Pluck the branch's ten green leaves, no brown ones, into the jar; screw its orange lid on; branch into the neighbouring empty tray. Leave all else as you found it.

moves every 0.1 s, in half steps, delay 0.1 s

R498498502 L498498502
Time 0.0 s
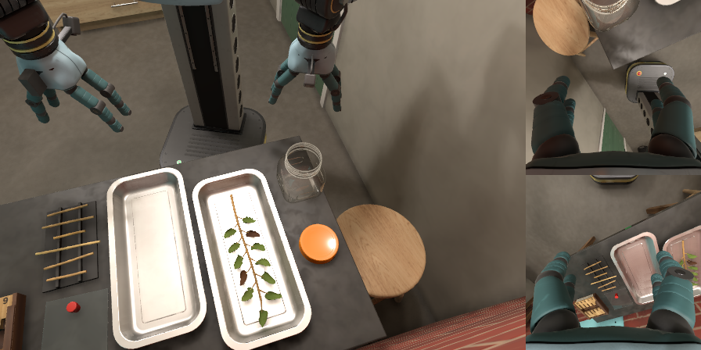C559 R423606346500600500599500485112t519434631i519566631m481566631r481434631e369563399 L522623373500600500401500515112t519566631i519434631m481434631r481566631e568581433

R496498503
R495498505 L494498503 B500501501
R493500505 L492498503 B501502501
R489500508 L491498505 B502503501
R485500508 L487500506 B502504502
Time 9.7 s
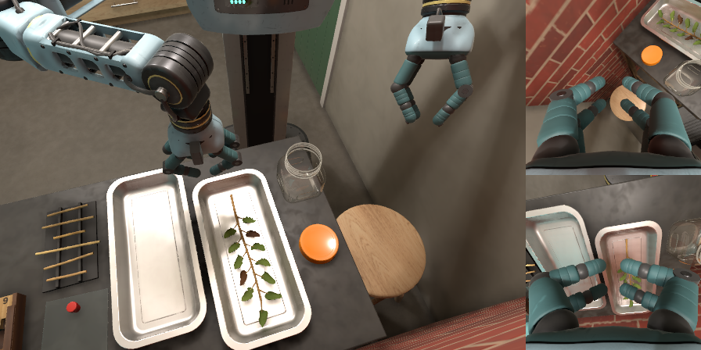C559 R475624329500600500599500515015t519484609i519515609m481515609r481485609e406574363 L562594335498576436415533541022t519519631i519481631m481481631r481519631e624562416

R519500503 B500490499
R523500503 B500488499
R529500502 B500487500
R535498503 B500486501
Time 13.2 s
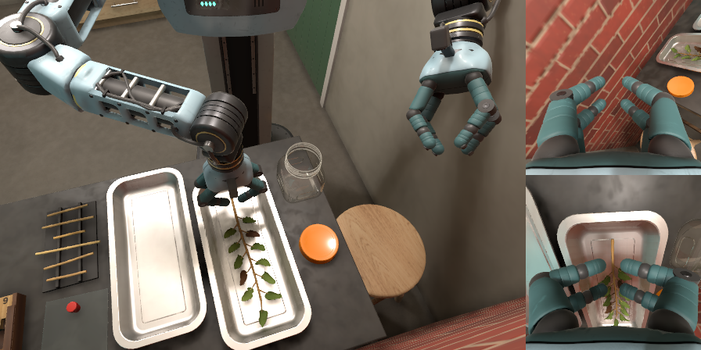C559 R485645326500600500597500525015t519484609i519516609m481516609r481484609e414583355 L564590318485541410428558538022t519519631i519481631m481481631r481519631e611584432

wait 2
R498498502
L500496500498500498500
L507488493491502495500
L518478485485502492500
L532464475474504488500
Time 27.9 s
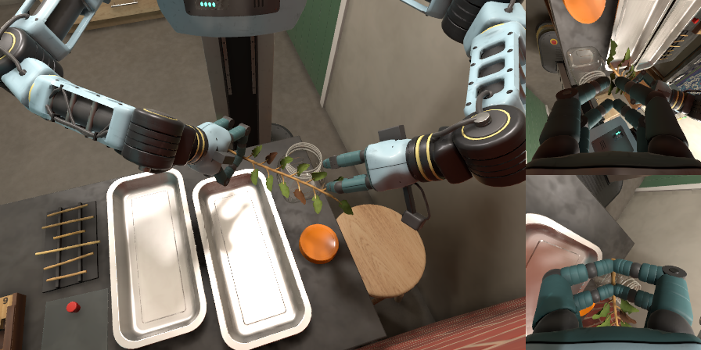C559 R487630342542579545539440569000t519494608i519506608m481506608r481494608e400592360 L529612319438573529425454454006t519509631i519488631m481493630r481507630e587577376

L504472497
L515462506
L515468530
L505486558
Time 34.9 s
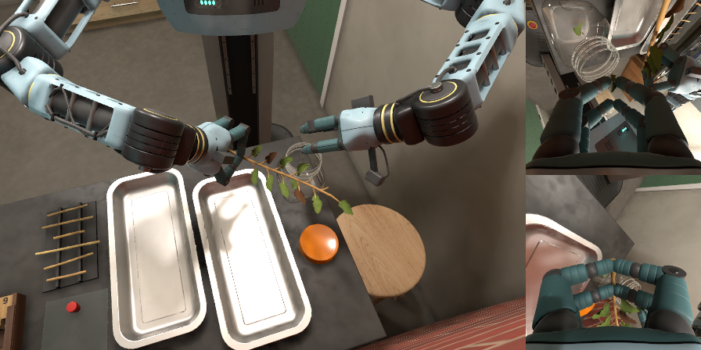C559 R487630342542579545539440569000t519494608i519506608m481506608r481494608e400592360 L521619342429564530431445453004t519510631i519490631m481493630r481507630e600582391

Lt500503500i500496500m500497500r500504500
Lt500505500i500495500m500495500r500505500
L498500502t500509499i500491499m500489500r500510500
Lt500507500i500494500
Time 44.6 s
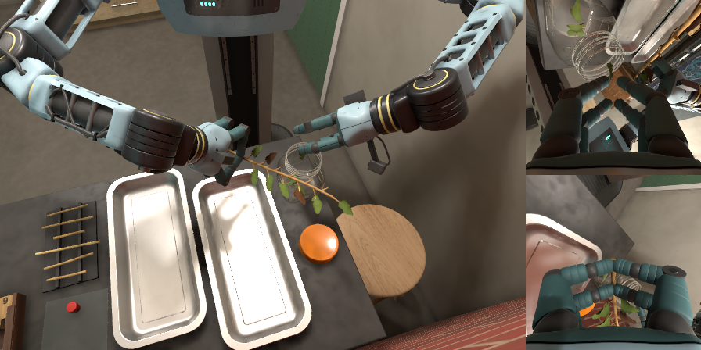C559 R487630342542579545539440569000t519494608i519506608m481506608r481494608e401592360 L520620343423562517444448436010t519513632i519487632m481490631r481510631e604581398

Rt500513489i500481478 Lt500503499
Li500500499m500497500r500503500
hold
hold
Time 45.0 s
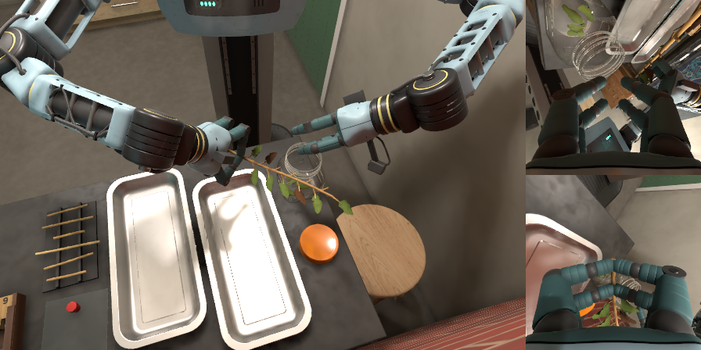C559 R487630342542579545539440569000t519494608i519506608m481506608r481494608e401592360 L520620343424562517444448436018t519517631i519483631m481484631r481516631e604581398

hold
hold
L488490500501510506500
L475480496500520510500
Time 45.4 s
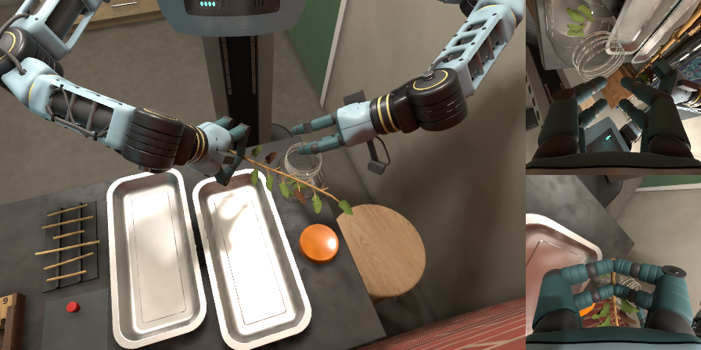C559 R487630342542579545539440569000t519494608i519506608m481506608r481494608e401592360 L520620343423562518443448436018t519517631i519483631m481484631r481516631e604582397

L463472494500530516500
L454466491501538520500
L448464490502542524500
L446466490502542524500
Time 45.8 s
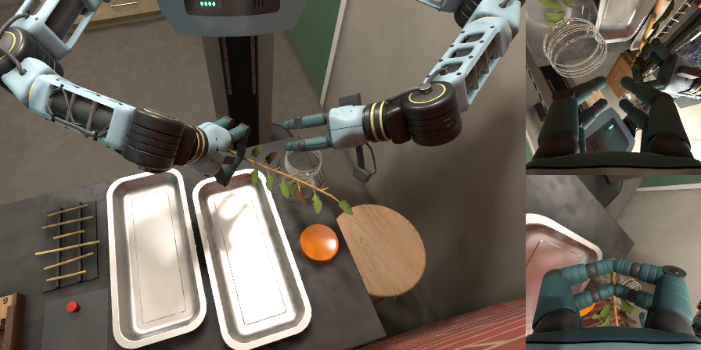C559 R487630342542579545539440569000t519494608i519506608m481506608r481494608e401592360 L514616342422555531438443445018t519517631i519483631m481484631r481516631e600583391

L442478491502540524500
L442494491501534520500
L448510492502524514500
L457520495
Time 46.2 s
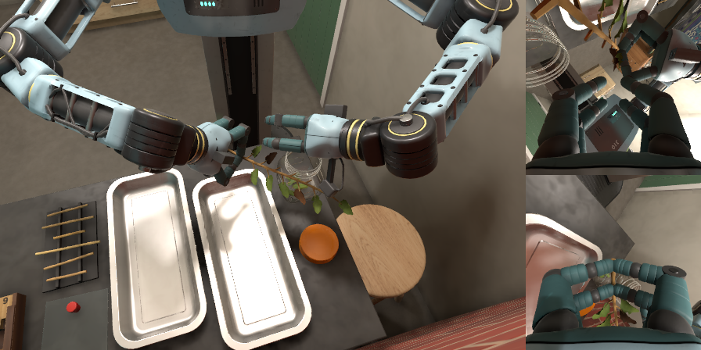C559 R487630342542579545539440569000t519494608i519506608m481506608r481494608e400592360 L505612340425545548435436459018t519517631i519483631m481484631r481516631e590585379

L467526499
L476526502
L485518504
hold
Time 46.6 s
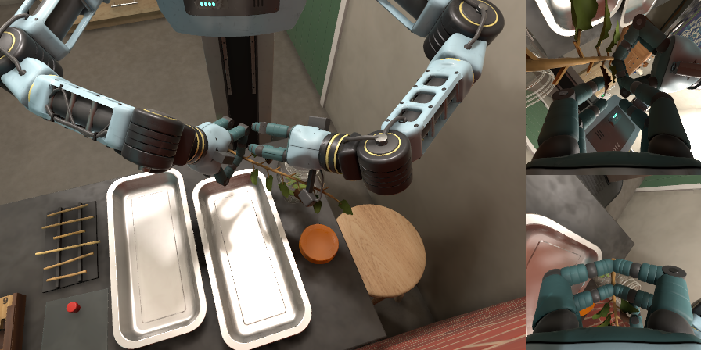C559 R487630342542579545539440569000t519494608i519506608m481506608r481494608e400592360 L500616340426543551435435461018t519517631i519483631m481484631r481516631e584588375

hold
Lt500495500i500505500m500505500r500495500
hold
Lm500505500
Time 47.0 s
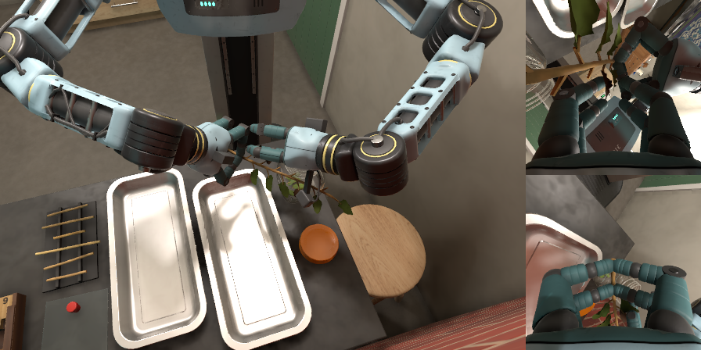C559 R487630342542579545539440569000t519494608i519506608m481506608r481494608e400592360 L499617340426543551435435461014t519515631i519485631m481485631r481515631e584589375

Lt500495500i500505500m500505500r500495500
Lt500495500i500505500m500505500r500495500
Lt500495500i500505500m500505500r500495500
L500500502t500501500i500500499m500505500r500495500
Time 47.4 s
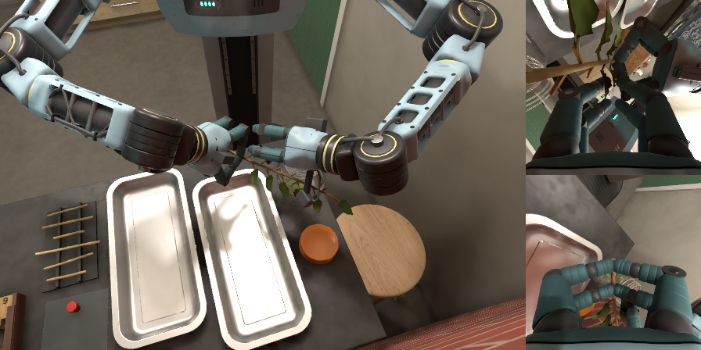C559 R487630342542579545539440569000t519494608i519506608m481506608r481494608e400592360 L499617340426543551435435461005t519510632i519490632m481492631r481509631e584589375

Lt500498499i500503499m500502499r500499499
Lt500495498i500507497m500504498r500496498
Li500506498
hold
hold
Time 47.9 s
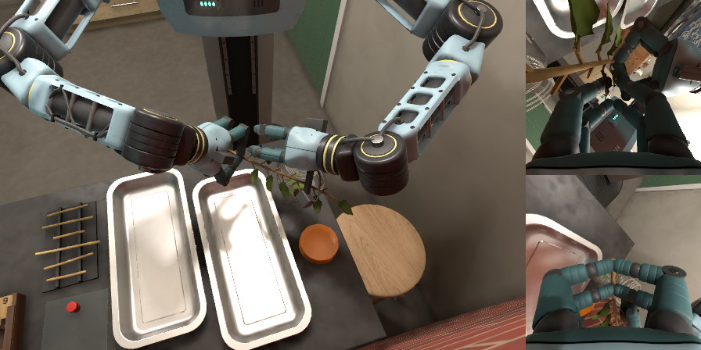C559 R487630342542579545539440569000t519494608i519506608m481506608r481494608e401592360 L500617340426543551435435461004t519510631i519490631m481494631r481507631e584589375

L498496500
L496494499
L496492499
L498492500
L505488509
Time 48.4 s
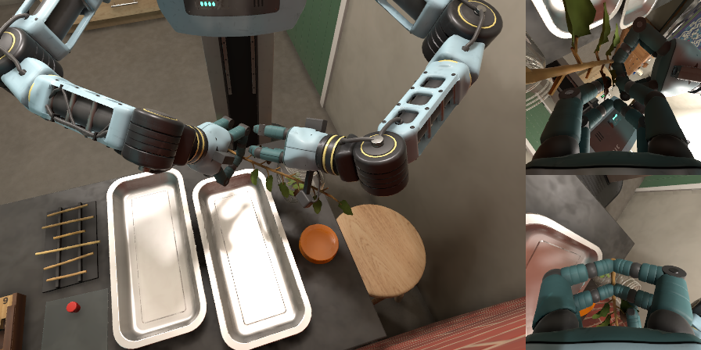C559 R487630342542579545539440569000t519494608i519506608m481506608r481494608e400592360 L499617339426543551435435461004t519510631i519490631m481494631r481507631e584588375

L517484518
L536484525497498496500
L555490526495494491500e546480537
L568502522491488483500i500503499m500504498e554474546
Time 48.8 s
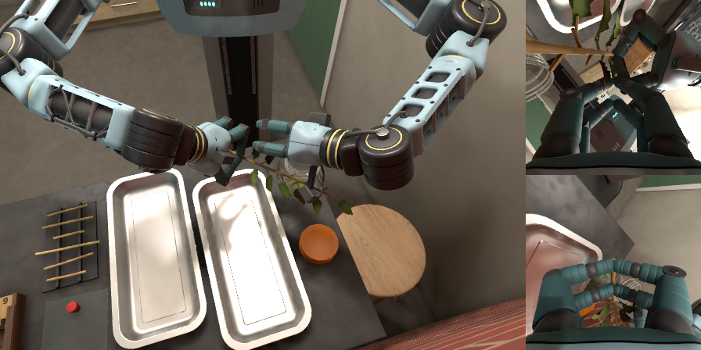C559 R487630342542579545539440569000t519494608i519506608m481506608r481494608e400592360 L501615341426544551435435461000t519507631i519493630m481494631r481507631e586588376

L573512515488482476500i500503499
L571520511485480472500
L550516506488484478500
L527510504
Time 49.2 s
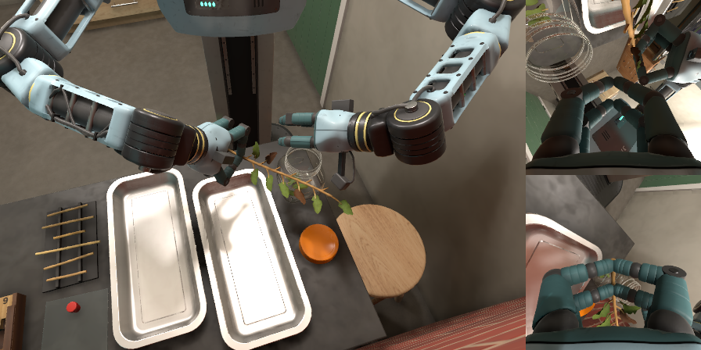C559 R487630342542579545539440569000t519494608i519506608m481506608r481494608e400592360 L513616344427555541432440459000t519507630i519494630m481494630r481507631e595583385

hold
hold
hold
hold
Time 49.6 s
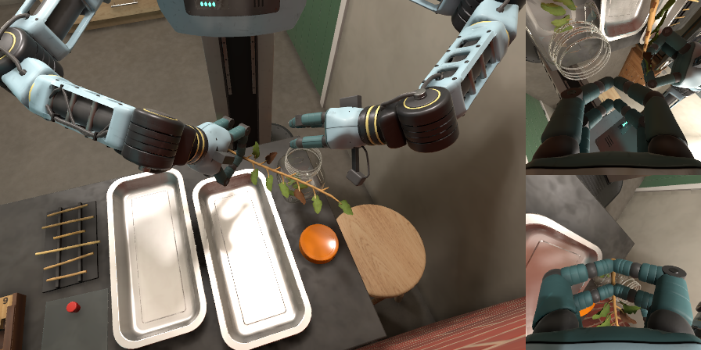C559 R487630342542579545539440569000t519494608i519506608m481506608r481494608e400592360 L516618344429560537430443457000t519507630i519494630m481494630r481507631e598582388

L486490502503506508500
L472482502506510515500t500501500i500500499m500500499r500499499
L458472503508518523500t500506500i500494500m500494500r500505500
L450468502510520527500t500510501i500490501m500490501r500510501
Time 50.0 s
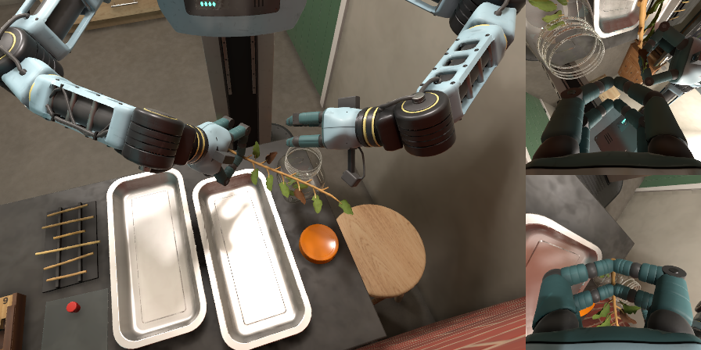C559 R487630342542579545539440569000t519494608i519506608m481506608r481494608e400592360 L514616344428556540431441459000t519508631i519493630m481493630r481507630e597583386

L443470497511522529500i500490502m500490501r500510501
L444478489510520527500i500493501
L453492483507514519500
L467502481504508512500
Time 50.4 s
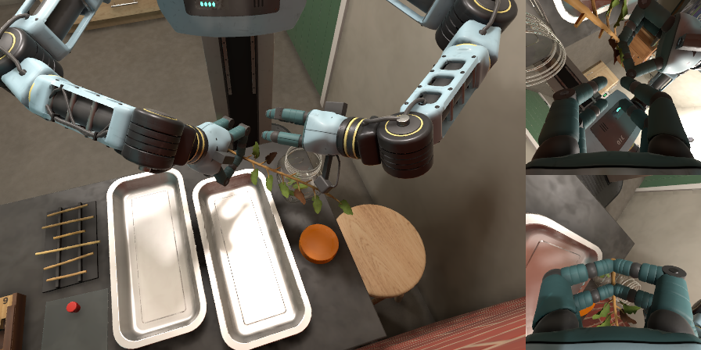C559 R487630342542579545539440569000t519494608i519506608m481506608r481494608e400592360 L505611343426542552436433463017t519517631i519484631m481484631r481517631e590586379

L482506487
hold
hold
hold
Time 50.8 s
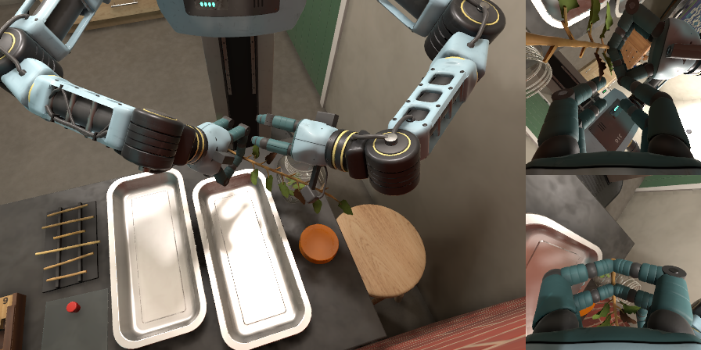C559 R487630342542579545539440569000t519494608i519506608m481506608r481494608e400592360 L502612340426539554437431464018t519517631i519483631m481483631r481518631e585588375

hold
hold
hold
L500500500
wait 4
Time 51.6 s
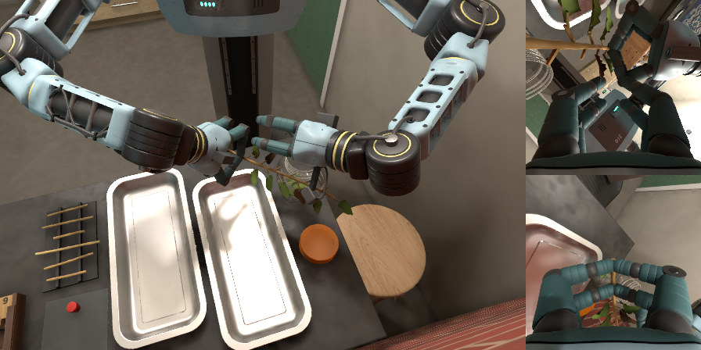C559 R487630342542579545539440569000t519494608i519506608m481506608r481494608e400592360 L502612340426539554437431464018t519517631i519483631m481483631r481518631e585588375

L492510503496494503500
L486522502492490503500
L482528503492490503500
L484526500
L488518502
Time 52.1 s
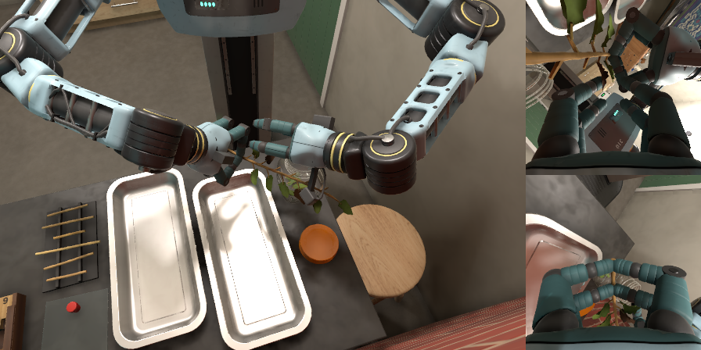C559 R487630342542579545539440569000t519494608i519506608m481506608r481494608e400592360 L501615340423540550440429463018t519517631i519483631m481483631r481518631e586589376

hold
hold
Lt500494500i500505500m500505500r500494500
hold
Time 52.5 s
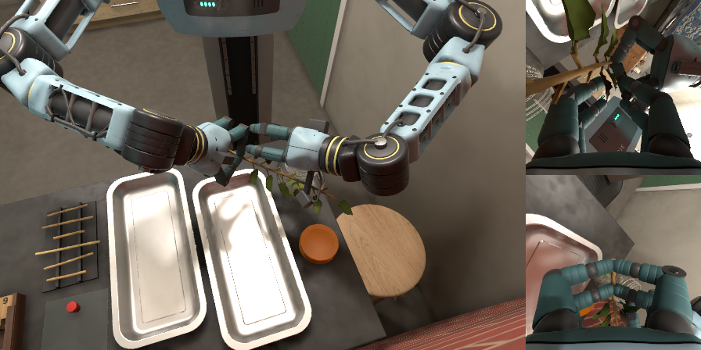C559 R487630342542579545539440569000t519494608i519506608m481506608r481494608e400592360 L499617340422540549440429463018t519517631i519483631m481483631r481517631e585590376

Lt500494500i500505500m500505500
Lt500494500i500505500m500506500r500494500
Lt500499500i500505500m500505500r500494500
Li500505500m500506500r500494500
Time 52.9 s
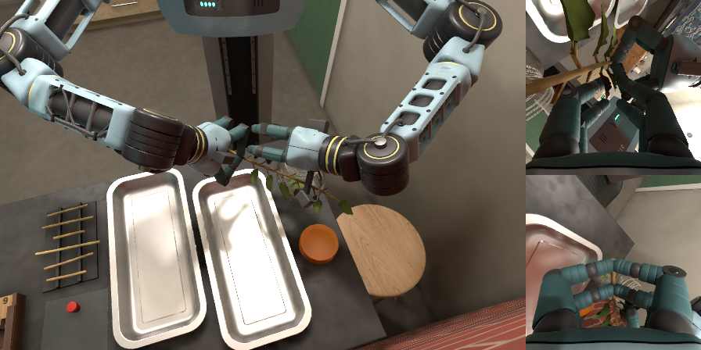C559 R487630342542579545539440569000t519494608i519506608m481506608r481494608e400592360 L499617340422540549440429463007t519511632i519488631m481488631r481512631e585590376

Li500500499m500506500r500494500
Lt500495499i500503499m500502499r500497499
Lt500493498i500505498m500504498r500496498
Li500506498r500496497
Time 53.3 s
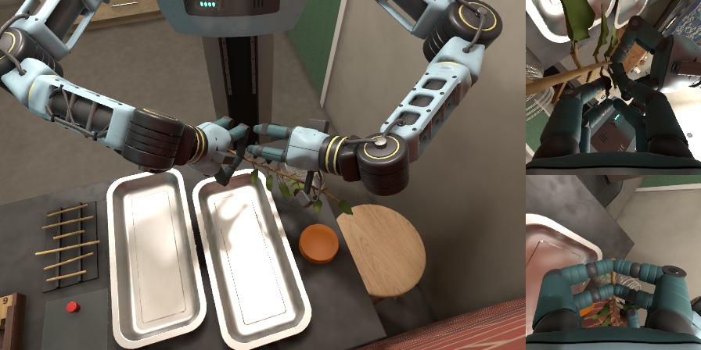C559 R487630342542579545539440569000t519494608i519506608m481506608r481494608e400592360 L499617340422540549440429463006t519511632i519489631m481493632r481507632e585590376

Li500507498
Lm500504498r500496498
hold
hold
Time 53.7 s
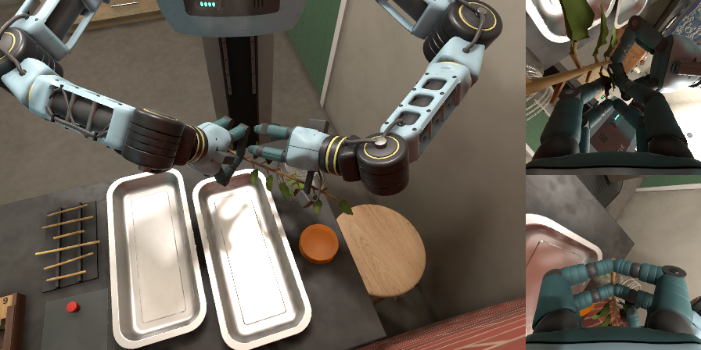C559 R487630342542579545539440569000t519494608i519506608m481506608r481494608e401592360 L499617340422540549440429463004t519510632i519489632m481493631r481506631e585590376

L498496500
L496490499
L496484503
L499478506
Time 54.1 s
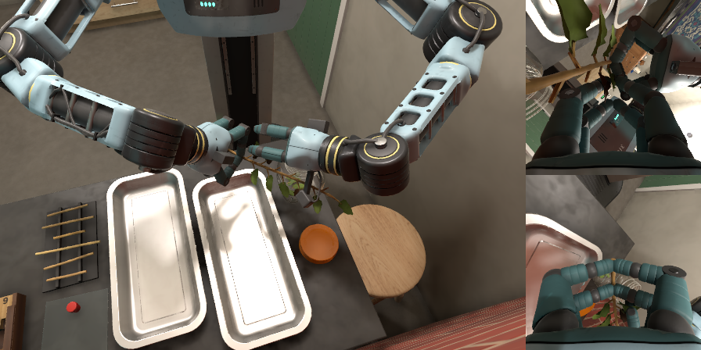C559 R487630342542579545539440569000t519494608i519506608m481506608r481494608e401592360 L499617340422540549440429463004t519509632i519489632m481493631r481506631e585590376

L508474513
L519472519
L539484518497498496500
L555498518496494488500
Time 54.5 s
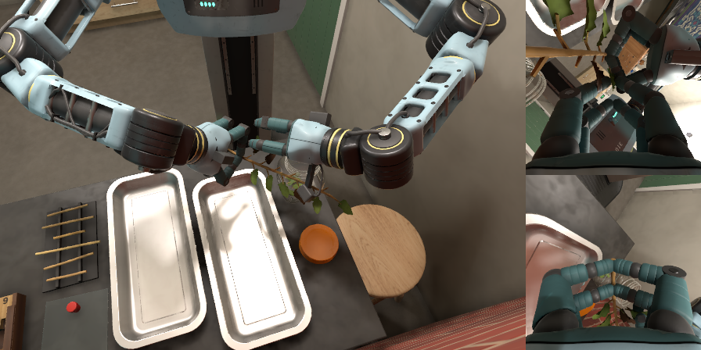C559 R487630342542579545539440569000t519494608i519506608m481506608r481494608e400592360 L500613341422540549440429463004t519509632i519489632m481493631r481506631e587589377

L567514514495488479500e545474540
L569522512493482469500
L566526510492478463500
L564526508492478461500
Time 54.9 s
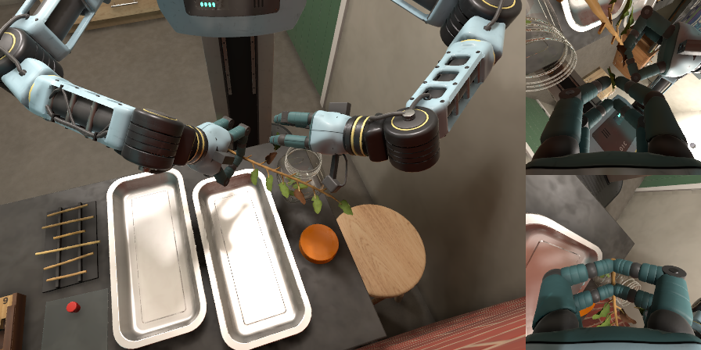C559 R487630342542579545539440569000t519494608i519506608m481506608r481494608e400592360 L510615343424548543436434462004t519509632i519489632m481493631r481506631e594585383

L552522506493482467500
L537518504494488475500t500497499i500505498m500503499r500497499
L521512503t500499500i500502500m500501500r500499500
L509508503t500501500i500499500m500499500r500501500
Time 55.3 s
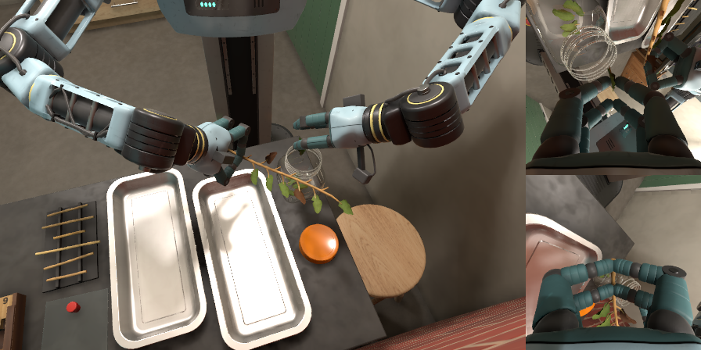C559 R487630342542579545539440569000t519494608i519506608m481506608r481494608e400592360 L519619344430564533429445457004t519509632i519489632m481493631r481506631e599582390

Lt500503500i500497500m500497500r500503500
L498502502t500505500i500495500m500495500r500505500
Lt500510499i500490499m500490500r500511500
L498500502t500508499i500493499m500491500r500510500
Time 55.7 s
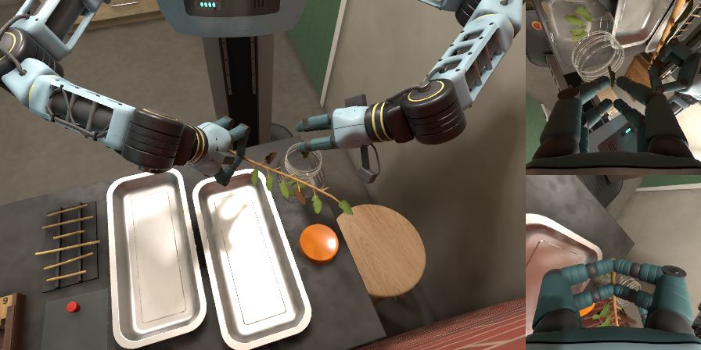C559 R487630342542579545539440569000t519494608i519506608m481506608r481494608e400592360 L520620344432566532428447456009t518512632i519487632m481491631r481509631e600582391

Lt500505499i500496499m500493500
Lt500501500m500496500r500504500
hold
L498498502500498500500
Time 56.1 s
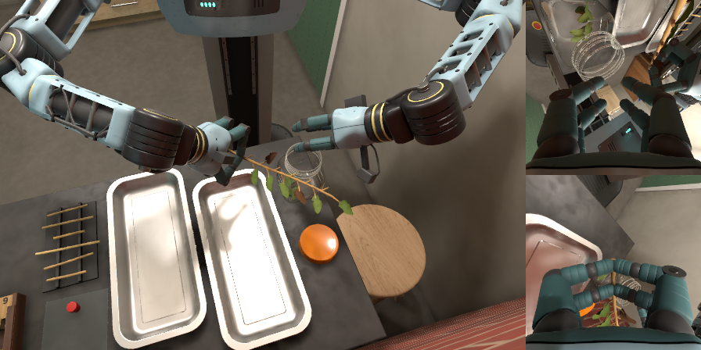C559 R487630342542579545539440569000t519494608i519506608m481506608r481494608e400592360 L520620344432566532428447456023t519520631i519481631m481482631r481518631e600582391

hold
R498498498494498501500 L500492502502498500500
R496498490483496505500 L504478497506494499500
R497498482469492507500 L509460495516482498500
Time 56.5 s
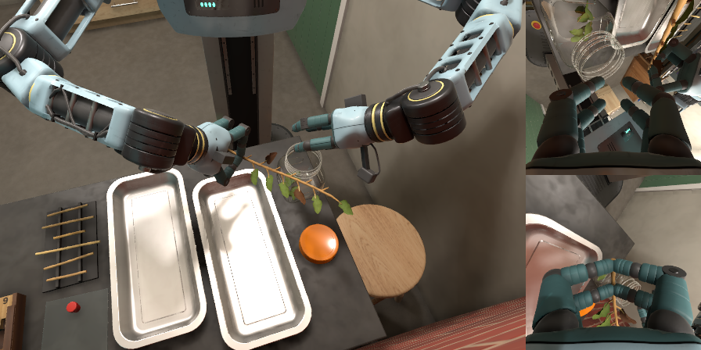C559 R487630341542580544539441570000t519494608i519506608m481506608r481494608e400592359 L520620344432566532428447455023t519519631i519481631m481481631r481519631e600581391

R496496474457488511500 L515446490532462495500
R495498468449486512500 L524440484547444493500
R494498464444486515500 L535444476557432491500
R494500464442486515500 L543454467562428492500
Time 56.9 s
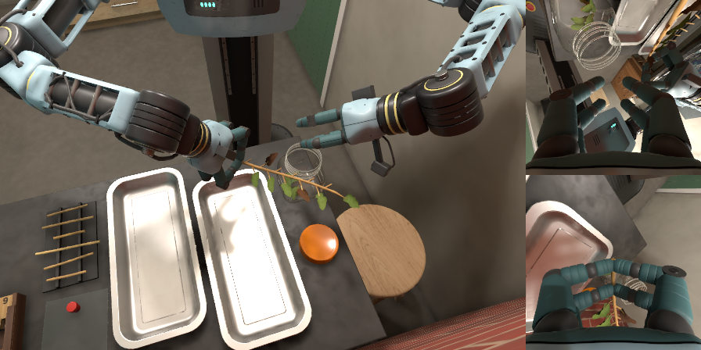C559 R487630336535590527537461584000t519494608i519506608m481506608r481494608e401588359 L523612342427562528439459432023t519519631i519481631m481481631r481519631e602579394

R494502464440484516500e496470499 L551468462564428492500
R494504464441484513500e498470498 L554478457564428492500
R494504464441484513500 L558484457564428492500
R494506464441484513500 L558488457564426492500
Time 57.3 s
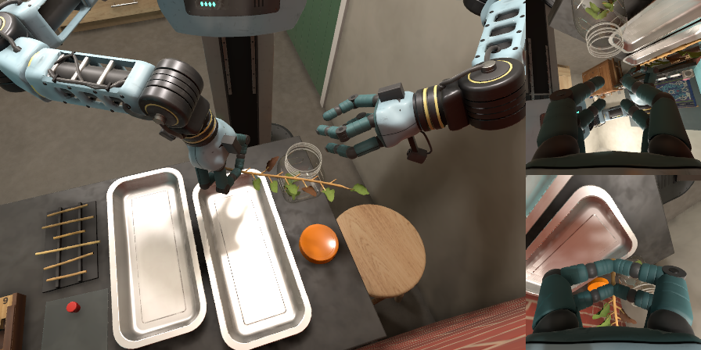C559 R486631331527596502532490594000t519494608i519506608m481506608r481494608e400584358 L530607336421558519467486406023t519519631i519481631m481481631r481519631e603578396

R495506466442484515500 L558488457563426490500
R493508467442484515500 L558488457563426490500
R495508466442486515500 L556488455563428490500
R492510465441486513500 L553492453563428490500
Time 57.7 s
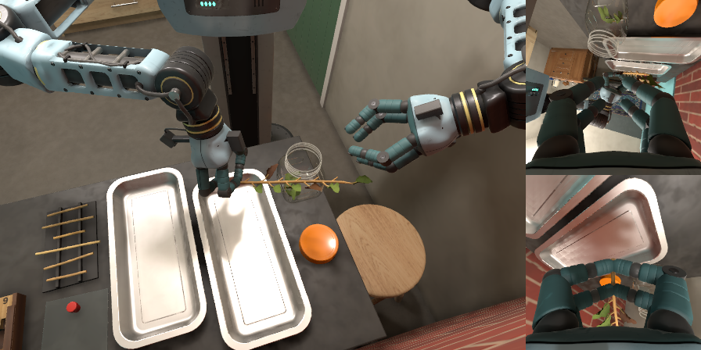C559 R485632324520594472523523595000t519494608i519506608m481506608r481494608e400581358 L540605328418557506508522403023t519519631i519481631m481481631r481519631e605576399

R492510465439484514500 L547502452563428490500
R493510467443484513500 L532516457555434491500e495486491
R494508475453488511500i500481477 L505534469540452494500
R495504481465492508500 L483544480522472497500
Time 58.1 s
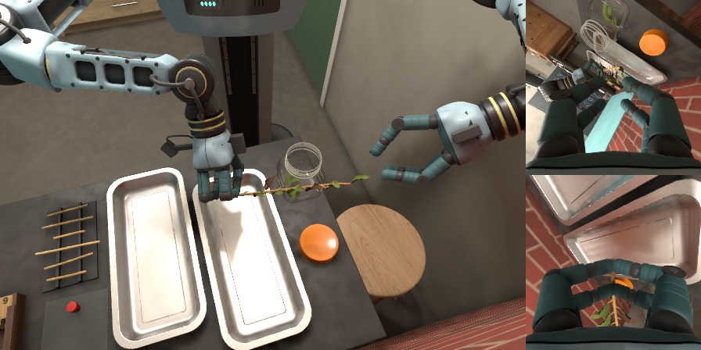C559 R484634317517582445512554583000t519494608i519506608m481506608r481494608e399581359 L548605320421561495544552427023t519519631i519481631m481481631r481519631e604575399

L470542490
R497500496490498502500 L473534496
L482520501
hold
